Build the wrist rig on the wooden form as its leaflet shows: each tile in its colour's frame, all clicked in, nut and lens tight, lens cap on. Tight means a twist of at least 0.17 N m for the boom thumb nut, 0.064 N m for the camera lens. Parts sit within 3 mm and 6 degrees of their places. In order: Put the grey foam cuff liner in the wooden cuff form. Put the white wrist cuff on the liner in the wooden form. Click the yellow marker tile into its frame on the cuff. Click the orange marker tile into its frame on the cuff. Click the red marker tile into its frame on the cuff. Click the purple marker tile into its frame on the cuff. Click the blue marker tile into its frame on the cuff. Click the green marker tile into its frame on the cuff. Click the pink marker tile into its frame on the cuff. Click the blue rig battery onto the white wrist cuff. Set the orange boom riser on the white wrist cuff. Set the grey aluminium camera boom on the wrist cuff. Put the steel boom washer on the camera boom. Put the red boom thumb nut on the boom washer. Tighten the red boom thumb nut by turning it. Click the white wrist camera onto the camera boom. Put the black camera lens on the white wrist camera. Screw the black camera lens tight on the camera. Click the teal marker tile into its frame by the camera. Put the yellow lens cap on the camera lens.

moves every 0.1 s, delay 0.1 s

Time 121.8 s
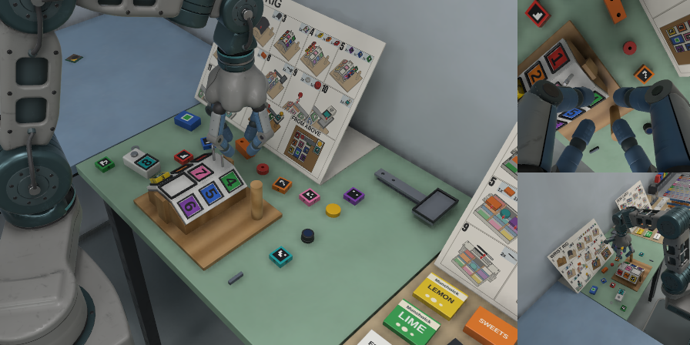C543 R488651440500600499578500437038t500471658i529500657m500529658r471500657e429563407

R537531508500495499500
R523542505501495499500
R511540503
R505530501501499499500
R501516501
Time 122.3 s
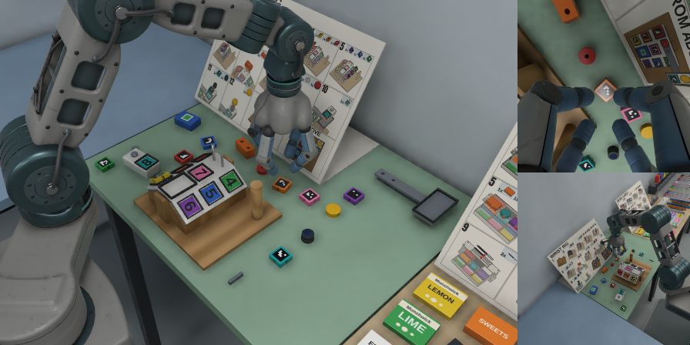C543 R506668443499600499582500443038t500471658i529500657m500529658r471500657e449571414

hold
hold
hold
R500508500500499500500
R500516501
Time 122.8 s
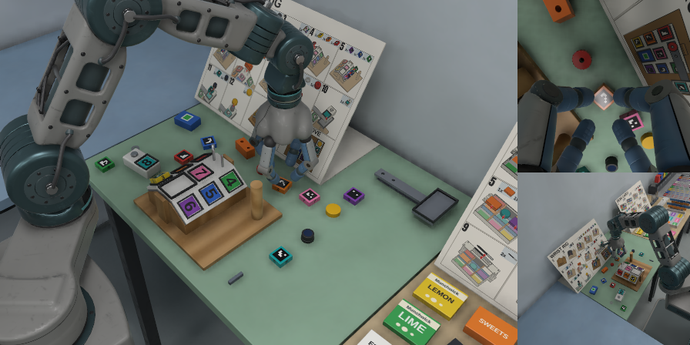C543 R506672444500600500583500444038t500471658i529500657m500529658r471500657e450572415

R500518501
R500514500
R500508499
hold
hold
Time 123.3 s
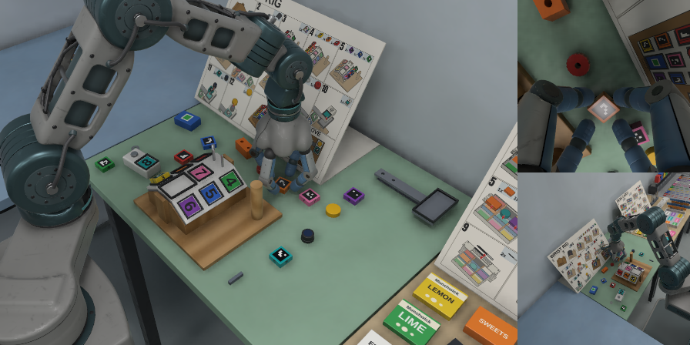C543 R506679444500600500583500444038t500471658i529500657m500529658r471500657e452574416

hold
Rt500512500i489500500m500487500r512500500
hold
Rt500512500i488500500m500487500r512500500
Rt500501499i495500500m500499499r502500500
Rt500504498i498500499m500494497r504500498
